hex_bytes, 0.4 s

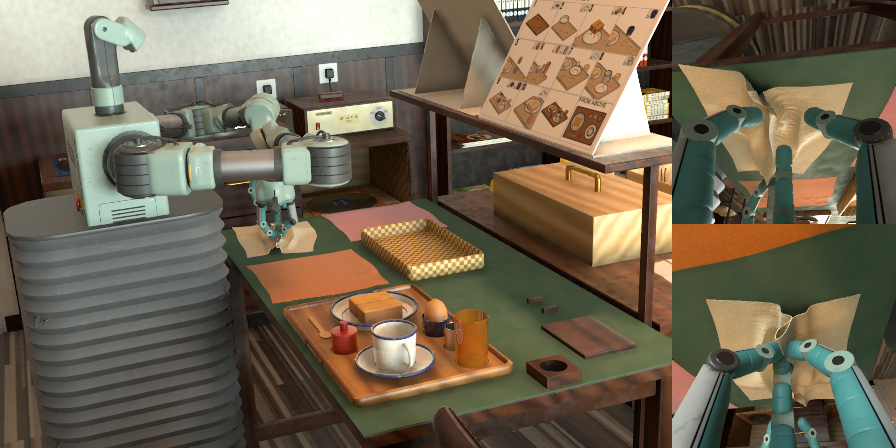R -178 655 2065, -2 97 25, -90 -13 42, 0, tips 0 -9 145, 9 6 147, -5 0 149. L -195 640 2242, 7 97 -23, 73 10 67, 44, tips 0 30 146, 27 -16 147, -24 -14 146. Base. Camera 702, -2 30 95, 100 6 0

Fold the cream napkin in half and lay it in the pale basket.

80E7E983F800800800FFF8008008008008008008008008007C282F8197D9802809A34800800800800800800800800800800800800
